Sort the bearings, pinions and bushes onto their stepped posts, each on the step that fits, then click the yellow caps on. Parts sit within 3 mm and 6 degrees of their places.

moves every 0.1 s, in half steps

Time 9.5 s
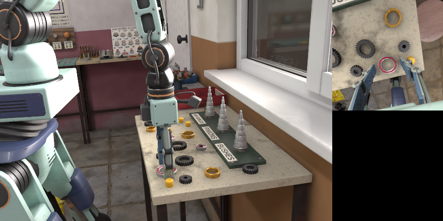C518 R496593434500600500517500402068e474438440

R500504500
hold
hold
hold
hold
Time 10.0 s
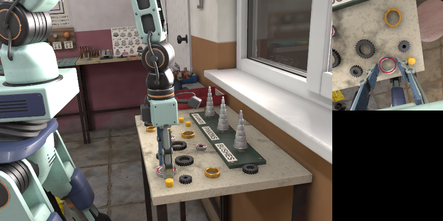C518 R496593434500600500517500402054e475438440

R503476507
R507454517
R517444544
R529446570
R537452583
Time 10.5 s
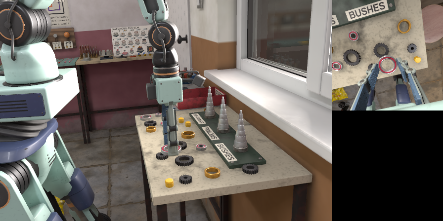C518 R499582444500600500517500402054e468430449

R538462588
R536468590
R538468591
R536470590
R538470591
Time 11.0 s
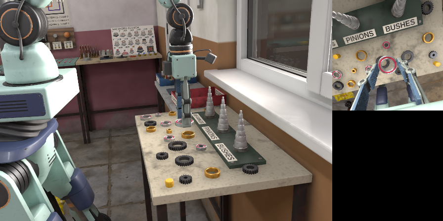C518 R511572471500600499517499402054e464428464

R540468592
R538468591
R536470590
R538470588
R539468590
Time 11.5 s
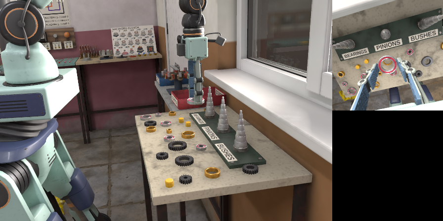C518 R522563496500600499517499402054e464430476

R538468591
R538472591
R538474591
R538480591
R538488588
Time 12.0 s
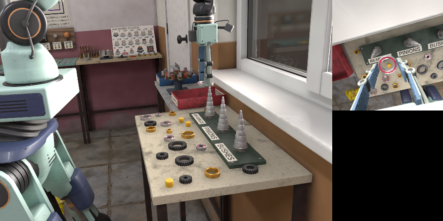C518 R533556521499600499517499402054e467436487

R531502574
R520510551
R510506524
hold
hold
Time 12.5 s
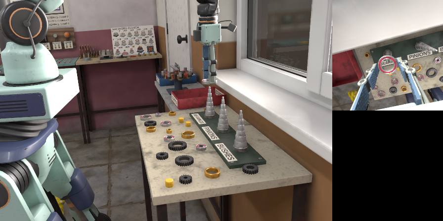C518 R537557530500600500517500402054e471443493

R501500498
hold
hold
R500526500
R500554500
